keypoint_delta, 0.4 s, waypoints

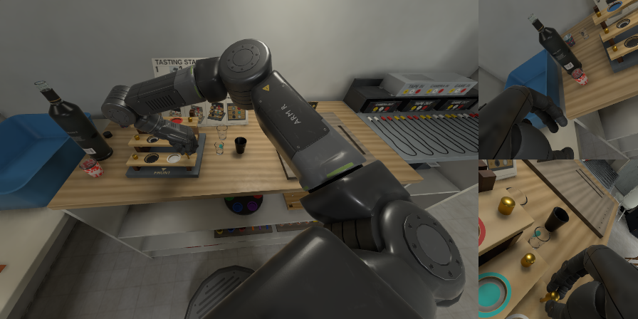R -175 400 396, 0 100 0, 96 0 28, 6, tips 15 35 124, 23 57 125, 7 56 125, -11 43 56, -22 42 51. L -462 260 71, -3 100 9, 33 9 -94, 26, tips 15 -26 125, 24 -67 126, 6 -67 125, -10 -40 66, -22 -39 59. Base. Head -34 46. Camera 496, 2 74 67, 100 -3 0

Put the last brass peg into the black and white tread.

R500502500505500502493500499t501512496i499491497m500495497r501499501l501500501 L500500500502501496498500504t500500500i500500500m500500500r500500500l500500500 B500500500 E501500
